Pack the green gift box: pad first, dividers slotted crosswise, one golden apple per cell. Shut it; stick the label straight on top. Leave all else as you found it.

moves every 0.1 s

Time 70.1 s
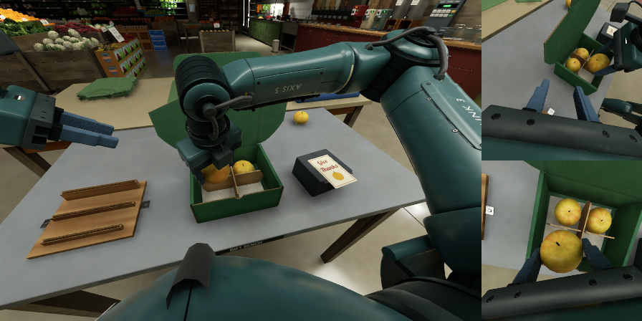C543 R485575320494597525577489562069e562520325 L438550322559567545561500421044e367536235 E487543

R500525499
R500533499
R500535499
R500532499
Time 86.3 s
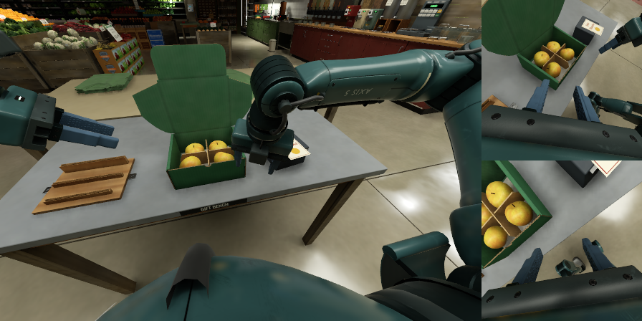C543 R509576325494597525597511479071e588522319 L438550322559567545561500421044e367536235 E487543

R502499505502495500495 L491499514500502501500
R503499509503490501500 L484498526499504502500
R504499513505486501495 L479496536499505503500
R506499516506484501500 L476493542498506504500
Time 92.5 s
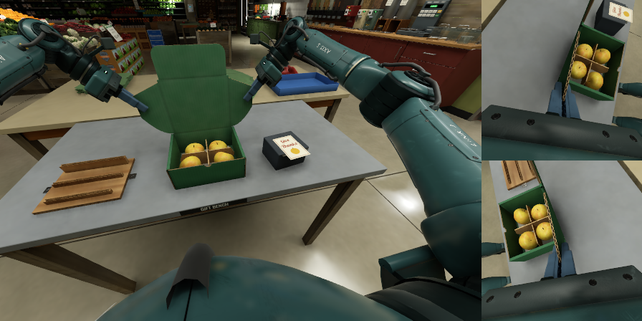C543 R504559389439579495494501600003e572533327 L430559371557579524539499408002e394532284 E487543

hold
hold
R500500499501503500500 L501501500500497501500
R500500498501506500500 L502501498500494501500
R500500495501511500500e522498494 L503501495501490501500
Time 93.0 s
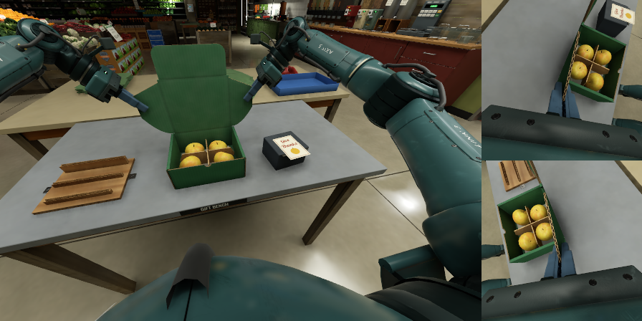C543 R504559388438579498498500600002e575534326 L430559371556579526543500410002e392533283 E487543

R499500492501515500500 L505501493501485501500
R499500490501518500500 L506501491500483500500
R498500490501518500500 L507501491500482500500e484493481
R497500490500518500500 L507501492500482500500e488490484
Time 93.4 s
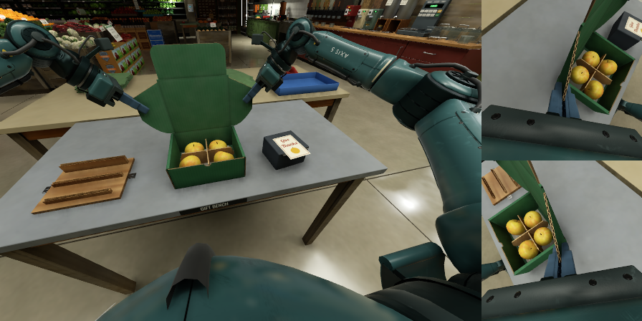C543 R504559385439578515522499598002e587532322 L432559367548578540564501423002e384532274 E487543

R497500491500519500500 L507501493500482500500
R496500491500519500500 L508501494500482500500
R496500492500518500500 L508501495500482500500
R495500492500518500500 L508501495500482500500
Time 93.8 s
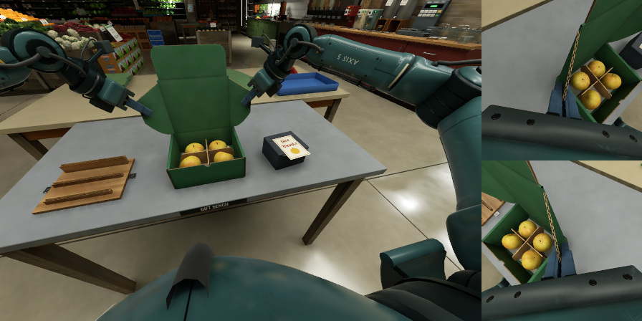C543 R503559381446578532549499587002e592529319 L435559364535578553582501443002e381528269 E487543

R495500493500518500500 L508501496500481500500
R494500493500518500500 L508501496500481500500
R494500494500518500500 L508501497500482500500
R493500494500518500500 L508501498500482500500
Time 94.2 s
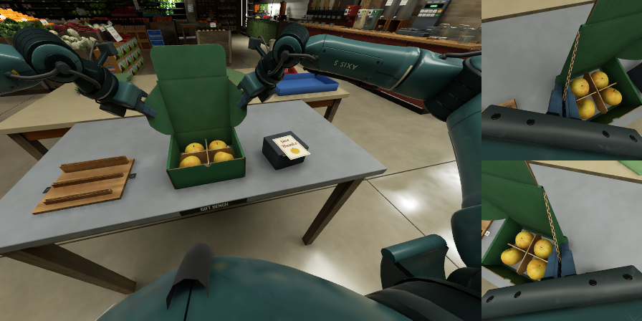C543 R500559377456577546571498571002e592525318 L438559362519577561595502469002e382524269 E487543

R493500494500518500500 L509501498500482499500
R493500495500518501500 L509501499500482499500
R493500495500518501500 L508501499500482499500
R492500496499518501500 L508501500500482499500
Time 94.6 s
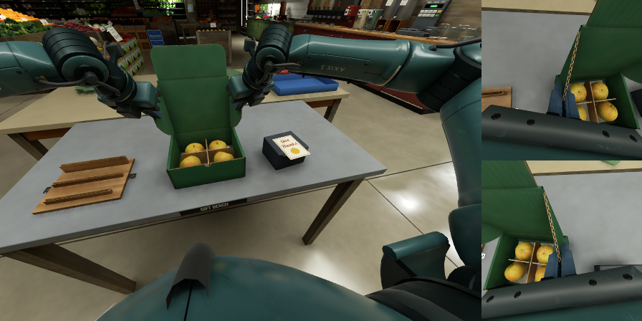C543 R498559375469576557588499548002e586522320 L442559361502576565600501496002e387520273 E487543

R492500496499518501500 L508501501500481499500e518489515
R492500497500518501500 L508501501500482499500e520488515
R493501496501517501500 L508502500501483500500
R495503494504513502500 L507504497505487500500
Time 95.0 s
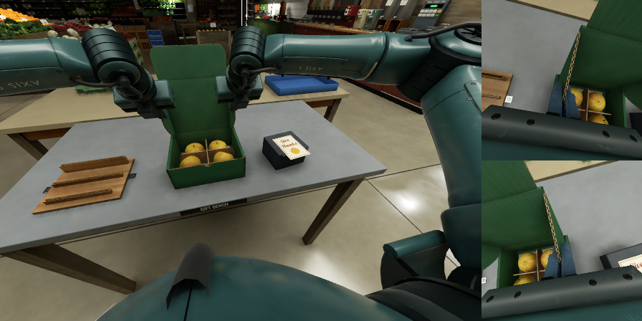C543 R494559373485576564597500523002e576518322 L446559361485576564597500523002e395515279 E487543

R498506491508509503500 L505506493509491501500
R501509489513505504500 L504510490513495502500
R503512487516502504500e505504500 L503512488516498504500
R504514487517501504500e504506501 L502514487517499504500
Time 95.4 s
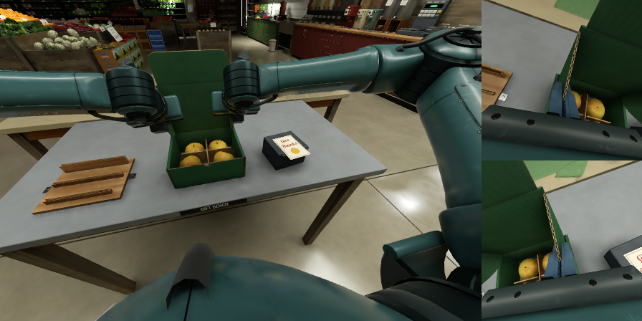C543 R494563369487561578599502515003e576519323 L448563357477561576595498530002e395517280 E487543

R503514488516501504500 L502514488516499504500
R503515489516500504500 L501514489516499504500
R503514490514500503500 L501513490514499503500
R502511493510501502500 L501510493510499502500
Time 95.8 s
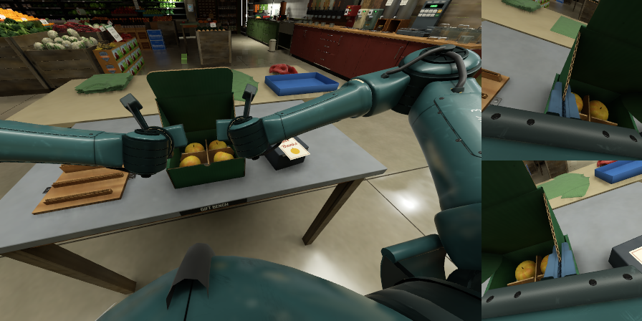C543 R495569363483538591598504517003e576525324 L449569352475538589596496529002e395523282 E487543

R501507495506501502500 L501506496506499501500
R501504498 L500503498503499501500
L500501499
hold
hold
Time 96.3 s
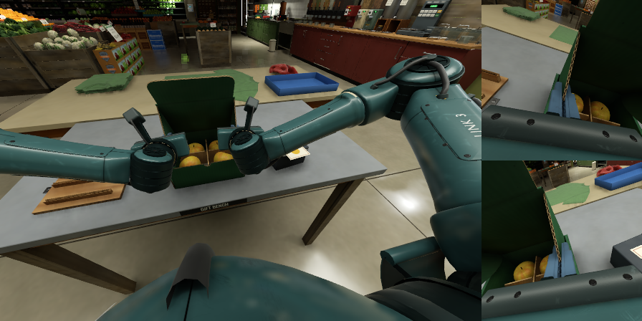C543 R496570362483532593598505517003e575527325 L449571351474532591596495529002e396525284 E487543

L500500499500499500520
hold
hold
hold
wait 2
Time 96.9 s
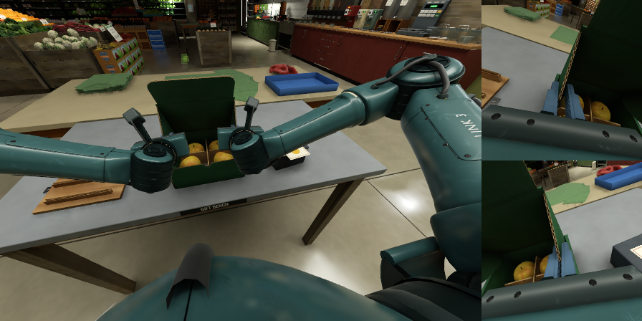C543 R496570362483532593598505517003e575527325 L449571351473532591595495530013e396525284 E487543

hold
hold
L501500498499502500500
L502500494498504500500e495495494
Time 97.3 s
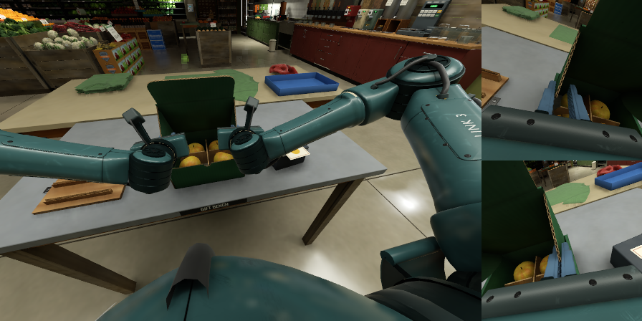C543 R496570362483532593598505517003e575527325 L450571350475533591596496528022e395525284 E487543

L502501487498508501500e491493489
L503501480497513502500
L499500478495516502538
L492499481492516502500
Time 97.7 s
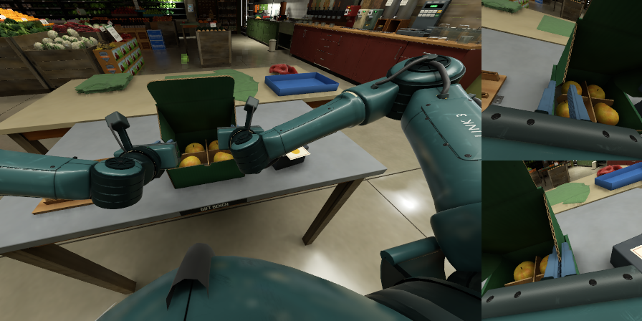C543 R496570362483532593598505517003e575527325 L449571342492539592600499509027e388522275 E487543

L485497486491516502500
L480496491490517502500
L476495494490517501500e472504443
L475494496490516501500e478506448
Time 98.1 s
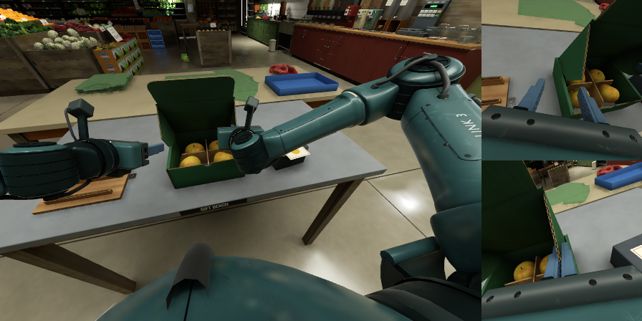C543 R496570362483532593598505517003e575527325 L440569338513552585599501484060e374522252 E487543

L478493497490516500529e486507459
L482491500491517499500e491508470
L485489504493517498500e494508481
L489487507494517496500e497508493
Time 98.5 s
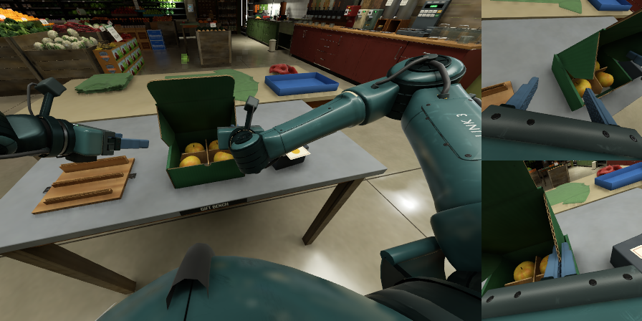C543 R496570362483532593598505517003e575527325 L432564339533560572592496461085e369525238 E487543

L491485508495518496500e498510501
L491484509495518495500
L492484509495518495500
L492484509495519495500
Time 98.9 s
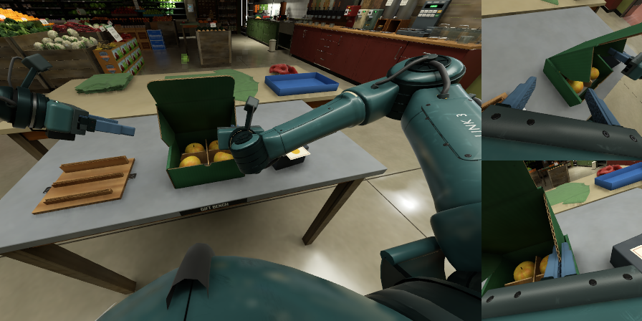C543 R496570362483532593598504517003e575527325 L428557343555562556578485439088e369528241 E487543

L492483509495519495500
L494482510495518494500
L499479513495518494500
L508476519495518495500
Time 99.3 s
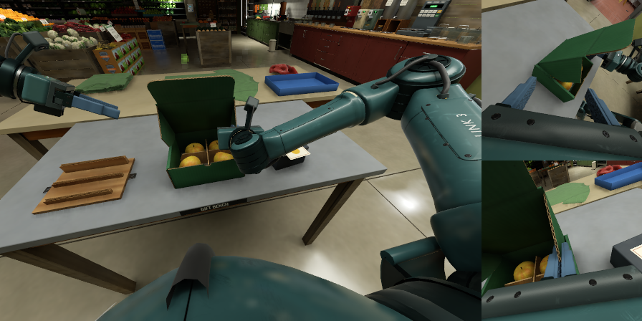C543 R496570362483532593598504517003e575527325 L426550347571560536560475424088e373527254 E487543

L517473523495517495500
L524472526496516495500
L528474526496514496500
L535480523496512496500
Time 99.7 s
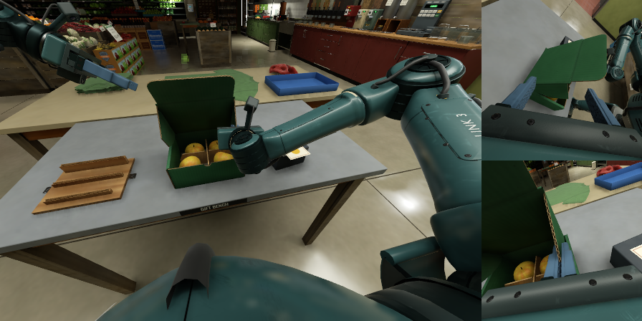C543 R496570362483532593598504517003e575527325 L437537359582556510535465413088e389523277 E487543

L542486519497511497500
L547495514498509498500
L547501507498506498500
L538506498498504498500e508500504
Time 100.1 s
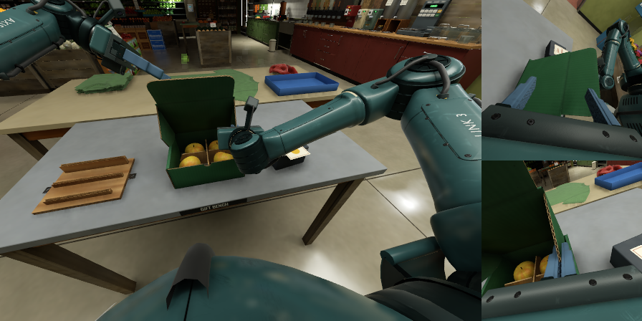C543 R496570362483532593598504517003e575527325 L457535363585553498522460411088e406523291 E487543

L528511490499502499500e491501496
L516517483
L507521480
L504526483501500500500
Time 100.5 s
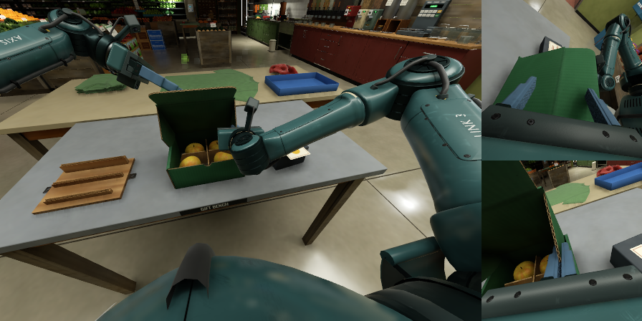C543 R496570362483532593598505517003e575528325 L464541357585552497521460411087e399525287 E487543

L502528488502501501494
L501525492506501502500
L500520496510500503490
L499514500513500504500
